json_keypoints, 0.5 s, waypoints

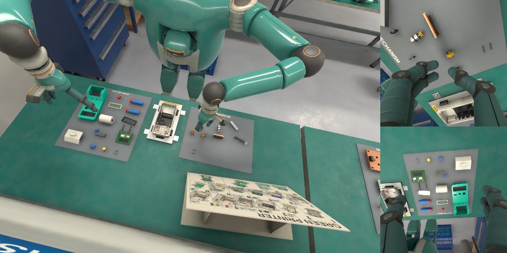R 553 -257 234, 0 0 -100, -1 -100 0, 126, tips 0 -75 146, 12 74 147, -12 74 147. L 435 190 70, -4 1 -100, 87 -48 -4, 16, tips 0 16 146, 12 -17 146, -12 -16 146. Base. Camera 815 156 761, -46 -3 -89, -21 98 8
{"right": {"points": [553.0, -257.6, 354.2, 554.0, -184.3, 234.4, 552.3, -330.4, 234.0], "thumb": [0.0, -74.9, 145.6], "index": [11.5, 73.7, 146.7], "middle": [-11.5, 73.7, 146.7]}, "left": {"points": [440.0, 189.0, 190.3, 450.6, 181.0, 69.8, 419.5, 198.2, 71.1], "thumb": [0.0, 16.4, 145.5], "index": [11.5, -16.6, 146.5], "middle": [-11.5, -15.9, 146.5]}, "base": [0.0, 0.0, 0.000]}

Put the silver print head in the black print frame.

{"right": {"points": [553.0, -257.6, 354.0, 554.0, -184.4, 234.1, 552.3, -330.5, 233.9], "index": [11.5, 73.6, 146.8], "middle": [-11.5, 73.6, 146.8]}, "left": {"points": [448.9, 267.3, 172.2, 459.8, 267.1, 51.4, 424.1, 267.3, 53.5], "thumb": [0.0, 17.0, 145.7], "index": [11.5, -16.4, 146.6], "middle": [-11.5, -15.6, 146.5]}, "base": [-0.1, -0.1, 0.000]}
